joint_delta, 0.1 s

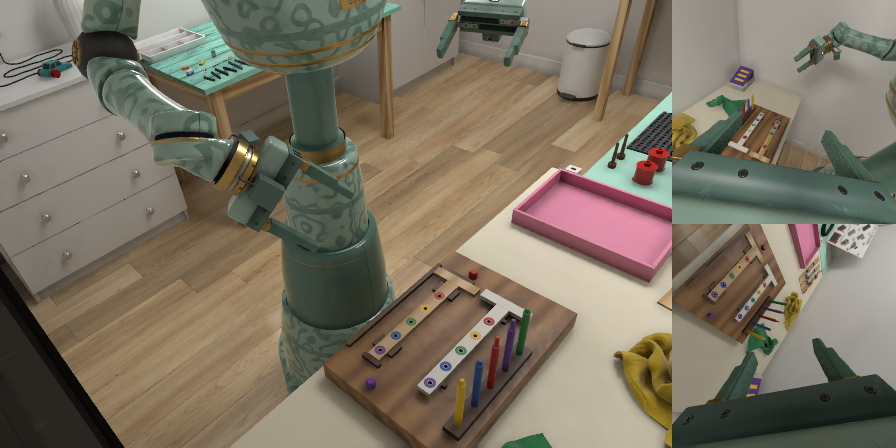R joints -18 22 13 103 87 -70 27, 362 -300 1152, 57 53 -63, 21 65 73, 77. L joints -11 43 -22 113 112 -54 118, 301 129 1223, 22 -89 -39, -97 -24 0, 110. Torso joints 712. Base. Camera 799 -661 1588, -59 51 -62, 70 71 -9

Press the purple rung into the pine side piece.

R533514455506465488391497
